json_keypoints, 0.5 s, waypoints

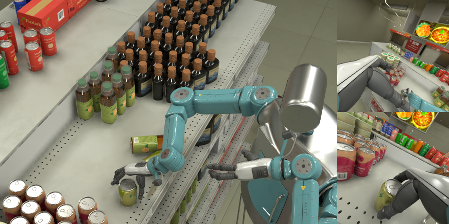R 540 -213 64, 33 9 -94, 68 -72 17, 92, tips 15 -5 124, 21 107 124, 4 97 125. L 321 78 452, 20 -85 -48, -97 -23 0, 96, tips 15 12 123, 21 -106 124, 4 -106 125. Camera 827 932 1541, -26 -68 -68, -94 33 2
{"right": {"points": [501.0, -223.6, 176.6, 502.4, -173.4, 54.2, 577.9, -253.4, 73.1], "thumb": [14.8, -4.9, 124.4], "index": [21.0, 106.5, 123.9], "middle": [3.7, 96.9, 125.2]}, "left": {"points": [297.0, 180.7, 509.3, 264.5, 64.8, 451.9, 377.5, 91.3, 451.8], "thumb": [15.1, 11.9, 123.1], "index": [21.2, -105.6, 124.3], "middle": [4.1, -106.1, 125.3]}}

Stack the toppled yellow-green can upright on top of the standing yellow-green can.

{"right": {"points": [489.7, -235.0, 246.3, 492.3, -185.7, 124.2, 565.8, -263.6, 142.6], "thumb": [14.9, -3.2, 124.2], "index": [20.9, 102.7, 125.2], "middle": [3.8, 97.1, 125.2]}, "left": {"points": [297.1, 180.5, 509.3, 264.6, 64.7, 451.9, 377.6, 91.2, 451.8]}}
